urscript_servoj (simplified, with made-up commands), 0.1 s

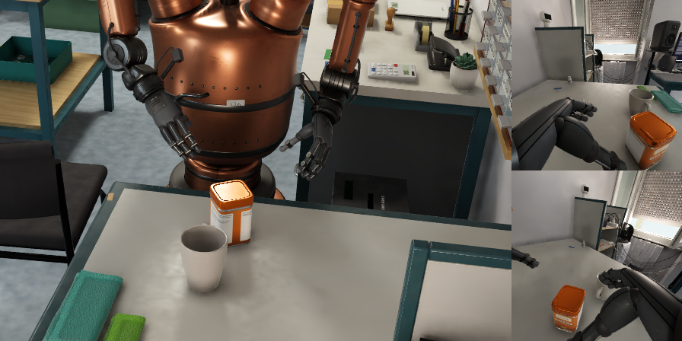R joints -4 55 -5 103 -77 -27 75, 522 13 219, -18 58 -79, 95 31 0, 81, tips 13 -18 100, 18 96 100, 3 97 101, -11 97 98. L joints 17 54 -17 125 -37 -61 53, 472 218 164, 37 -65 -66, -87 -49 -1, 81, tips 13 10 103, 18 -88 104, 4 -89 105, -11 -89 102. Torso joints 248. Camera 1882 276 985, -85 -8 -52, -13 99 5
right: servoj([-0.0639, 0.9514, -0.0842, 1.8006, -1.3521, -0.4712, 1.3043])
right: rq_move(0)
right: set_thumb([0.013, -0.018, 0.100])
right: set_index([0.018, 0.096, 0.100])
right: set_middle([0.003, 0.097, 0.101])
right: set_ring([-0.011, 0.097, 0.098])
left: servoj([0.2924, 0.9431, -0.2985, 2.1835, -0.6409, -1.0675, 0.9250])
left: rq_move(0)
left: set_thumb([0.013, 0.010, 0.103])
left: set_index([0.018, -0.088, 0.104])
left: set_middle([0.004, -0.089, 0.105])
left: set_ring([-0.011, -0.089, 0.102])
set_torso([0.248])

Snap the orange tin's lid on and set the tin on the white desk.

right: servoj([-0.0648, 0.9526, -0.0844, 1.7994, -1.3517, -0.4702, 1.3044])
right: rq_move(2)
right: set_middle([0.004, 0.098, 0.101])
left: servoj([0.2910, 0.9372, -0.3024, 2.1884, -0.6470, -1.0668, 0.9255])
left: set_thumb([0.013, 0.010, 0.104])
left: set_ring([-0.011, -0.089, 0.103])
